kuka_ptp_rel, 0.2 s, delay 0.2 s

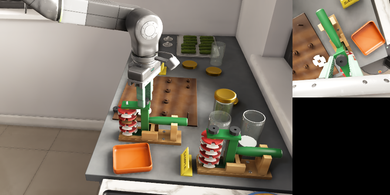R joints 30 47 59 0 75 -129, 556 -367 148, 0 0 -100, -99 -15 0, 33. Torso joints 426. Base. Camera 28 -770 596, 67 50 -55, 60 -80 -1

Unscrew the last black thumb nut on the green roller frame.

PTP_REL {A1 -0.03, A2 0.07, A3 -0.13, A4 0.10, A5 0.13, A6 23.94}
